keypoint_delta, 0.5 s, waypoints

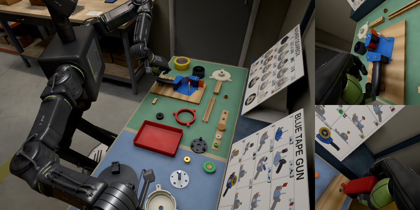R -18 581 73, -9 98 -19, 92 1 -39, 35, tips 17 21 124, 21 72 126, 4 71 125, -13 70 122, -28 86 110. L -29 676 918, -7 96 27, -96 0 -27, 9, tips 18 -30 106, 18 -65 108, 6 -44 74, -10 -40 66, -22 -39 60. Base. Camera 799, -5 70 71, 100 7 0

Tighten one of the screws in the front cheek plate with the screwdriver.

R500437502515501494488500506t502544481i499473491m501486496r500494498l500501500 L500500501504500500495500498t500500500i501500500m500500500r500500499l500500500 B500500500
